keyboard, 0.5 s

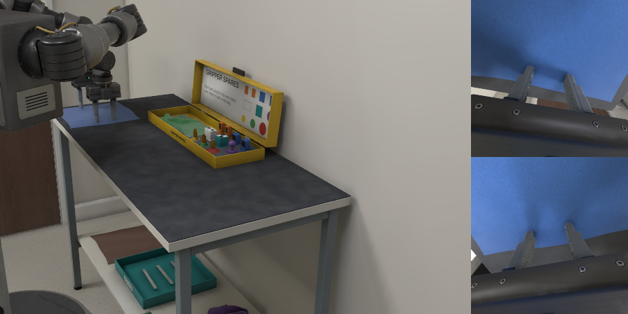R -452 620 1950, 0 100 0, 87 0 50, 49. L -549 619 2119, 0 100 0, -87 0 -49, 49. Base. Camera 1436, 1 36 93, 100 -2 0

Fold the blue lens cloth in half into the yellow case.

R> f3 L> f4
